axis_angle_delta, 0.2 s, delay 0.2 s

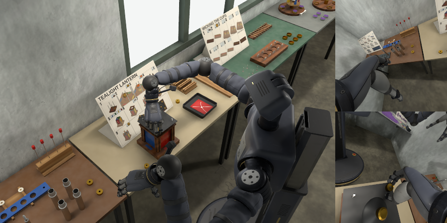R 509 -83 190, 0 0 -100, -38 92 0, 28, tips 15 25 124, 24 68 126, 6 68 125, -10 40 66, -21 39 60. L 442 343 348, 0 0 -100, -100 0 0, 96, tips 15 12 123, 21 -106 124, 4 -106 125, -13 -107 122, -28 -104 102. Base. Camera 205 870 1287, 18 -69 -70, -97 -26 0

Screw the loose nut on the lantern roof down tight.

right position: 0.0 0.0 0.0; rotation: -0.04 0.02 -1.00 1.3; gripper: 1.6; thumb: 0.0 0.6 0.0; index: 0.0 -0.8 0.0; middle: 0.0 -0.4 0.0; ring: 0.0 0.0 -0.1; little: 0.0 0.0 0.0
left position: 0.0 0.0 0.0
base: 0.0 0.0 0.0
